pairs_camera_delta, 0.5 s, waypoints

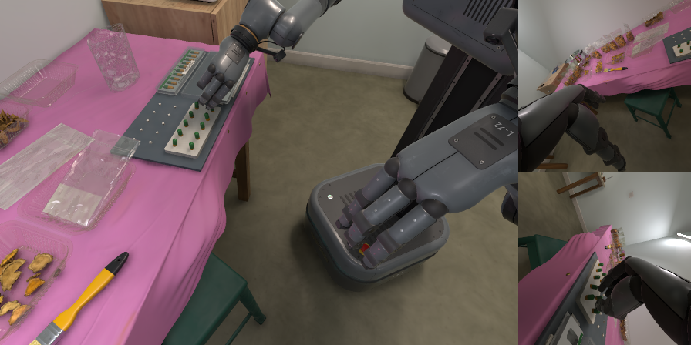R -114 -170 663, -63 54 56, -14 63 -77, 13, tips 16 32 123, 25 62 125, 6 62 125, -13 41 67. L 152 43 313, 0 62 78, 93 -29 24, 96, tips 17 13 122, 29 -106 123, 6 -107 125, -18 -107 121. Camera 1206, 1 -62 -78

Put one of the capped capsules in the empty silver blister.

R: position x=+4 y=+8 z=+13 rotation rx=-0.4 ry=+0.5 rz=-0.4 grip=-6 thumb thumb_x=+0 thumb_y=+4 thumb_z=+0 index index_x=+0 index_y=-4 index_z=+0 middle middle_x=+0 middle_y=-4 middle_z=+0 ring ring_x=+0 ring_y=+0 ring_z=+0 | L: position x=+0 y=+0 z=+0
